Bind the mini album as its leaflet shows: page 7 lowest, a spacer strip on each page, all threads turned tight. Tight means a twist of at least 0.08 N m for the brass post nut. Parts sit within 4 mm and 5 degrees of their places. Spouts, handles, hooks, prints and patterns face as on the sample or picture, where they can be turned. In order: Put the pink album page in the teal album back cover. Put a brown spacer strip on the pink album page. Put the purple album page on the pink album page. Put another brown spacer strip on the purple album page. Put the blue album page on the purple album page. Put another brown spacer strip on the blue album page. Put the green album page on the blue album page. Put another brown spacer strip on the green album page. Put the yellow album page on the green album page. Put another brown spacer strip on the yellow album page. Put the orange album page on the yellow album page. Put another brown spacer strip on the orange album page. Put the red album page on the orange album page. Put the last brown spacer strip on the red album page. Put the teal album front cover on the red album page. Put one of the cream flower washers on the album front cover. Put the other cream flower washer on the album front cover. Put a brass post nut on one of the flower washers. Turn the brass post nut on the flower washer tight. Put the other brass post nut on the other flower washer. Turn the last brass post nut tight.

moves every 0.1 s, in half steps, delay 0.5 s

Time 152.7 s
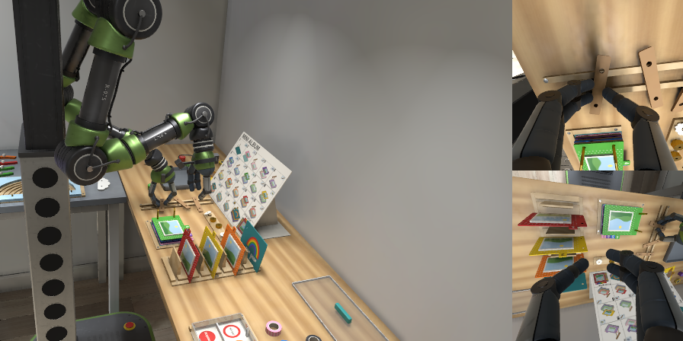C523 R476643548491597524447475581025t500478646i512520647m488520647e408605495 L435696621500600500598500521010t500515645i512487647m488487647e342600612

hold
Li500502499m500503499
Lt500496498i500503499m500504499
Lt500495498
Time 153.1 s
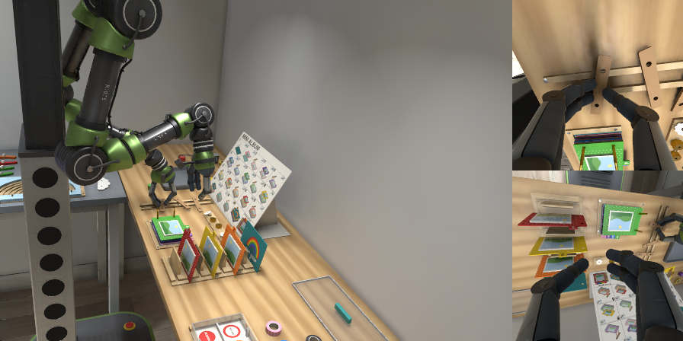C523 R476643548491597524447475581025t500478646i512520647m488521647e408605495 L435696621500600500598500521008t500515645i512490647m488489646e342600612

Lt500494498i500504499m500505499
L498496499
L498486499t500492497i500505498m500506498
L498466499
L500444500500498500500
L502436496500492500500
L506444492497480501500
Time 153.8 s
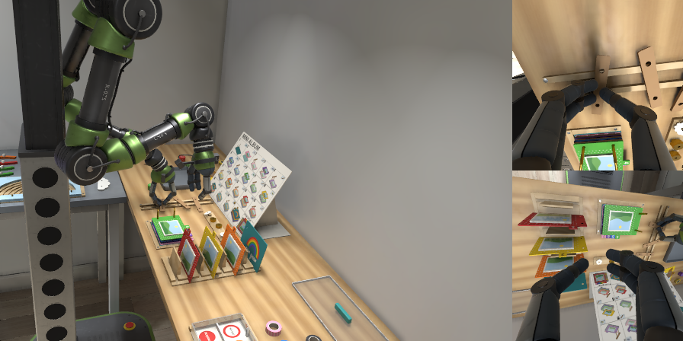C523 R476643548491597524447475581025t500478646i512520647m488521647e408605495 L435696621500600500598500521003t500511644i512492645m488492646e342600612

L511460489497468503500
L514476486494458504500
L517486485494454504500
L518492484495454502500
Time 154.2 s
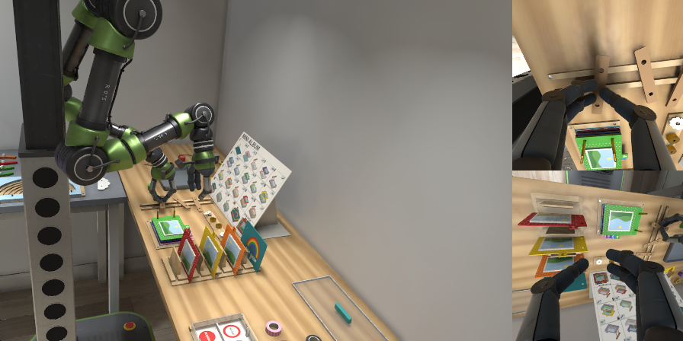C523 R476643548491597524447475581025t500478646i512520647m488520647e408605495 L435691621500600500598500521002t500511644i512492646m488492646e340598612

L518492484495454502500
L518492484495454502500
L518492484494454504500
L516494483494454504500
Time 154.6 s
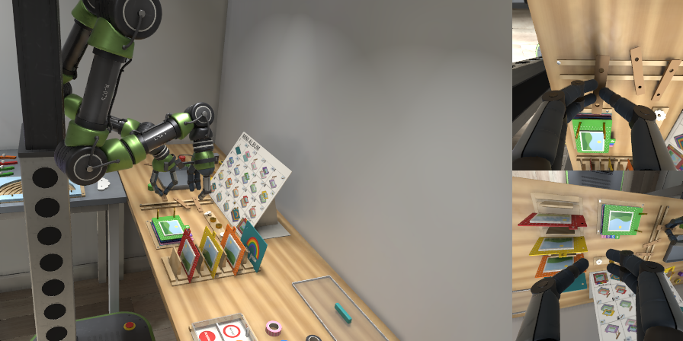C523 R476643548491597524447475581025t500478646i512520647m488520647e408605495 L436683619499600498593502536002t500511644i512492646m488492646e339598616

L516494483494454504500
L516494483494454504500
L516492483494454504500
L516492483494454504500
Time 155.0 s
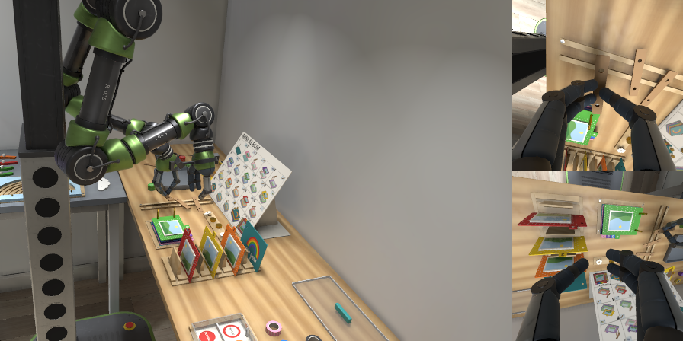C523 R476643548491597524447475581025t500478646i512520647m488521647e408605495 L439682617499600494580505560002t500511644i512492646m488492646e344601621

L516492483494454504500
L516492483494454504500
L516492483495454502500
L514492482494454504500
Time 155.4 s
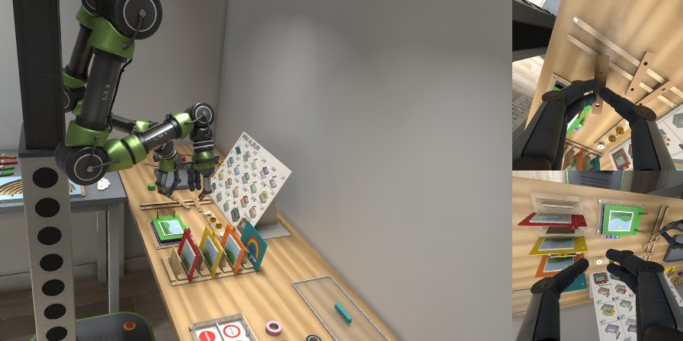C523 R476643548491597524447475581025t500478646i512520647m488521647e408605495 L442681614499599490561509579002t500511644i512492646m488492646e350603623

L514492482494454504500
L516492483494454504500
L515492485494454504500
L515492485492454503500
